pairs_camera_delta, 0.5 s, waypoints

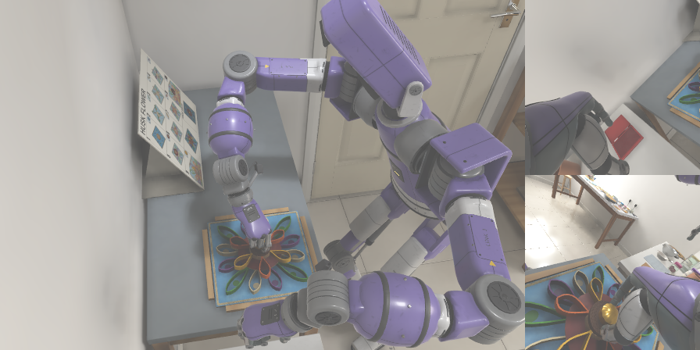R -9 180 1247, 0 68 73, 54 62 -57, 19, tips 14 23 124, 16 70 126, 7 45 63, -10 42 56. L 2 315 914, 0 68 73, 100 6 -5, 41, tips 15 -8 124, 15 -85 125, 6 -43 74, -10 -41 66. Base. Camera 1106, -1 -68 -74

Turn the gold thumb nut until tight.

R: position x=+1 y=+1 z=+0 rotation rx=-0.4 ry=-23.0 rz=-25.3 grip=-1 thumb thumb_x=+1 thumb_y=+1 thumb_z=+0 index index_x=-1 index_y=-1 index_z=-1 middle middle_x=+0 middle_y=-1 middle_z=+12 ring ring_x=+0 ring_y=-2 ring_z=+10 | L: position x=+0 y=+0 z=+0 grip=-1 thumb thumb_x=+0 thumb_y=+0 thumb_z=+0 index index_x=+0 index_y=+0 index_z=+0 middle middle_x=+0 middle_y=+0 middle_z=-1 ring ring_x=+0 ring_y=+0 ring_z=+0 | base forward=-1 left=+0 turn_left=+0.0
